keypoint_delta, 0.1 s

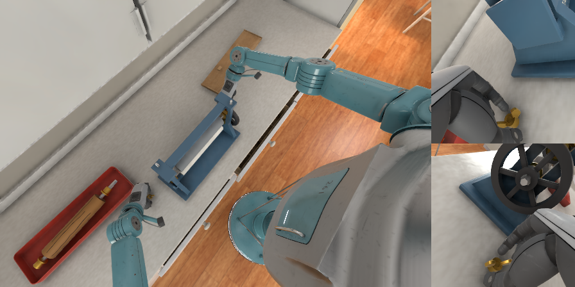R 55 783 478, 0 100 -1, -56 0 -83, 18, tips 15 24 124, 15 70 125, 6 43 74. L -244 783 82, 1 100 0, 21 0 -98, 18, tips 15 -24 124, 15 -70 125, 6 -43 74. Base. Camera 801, 1 93 35, 100 -1 0

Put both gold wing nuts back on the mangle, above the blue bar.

R500504500496500495503500505t500504500i500496500m500500499 L500504500499500507501500493t500496500i500505500m500500500 B500500500
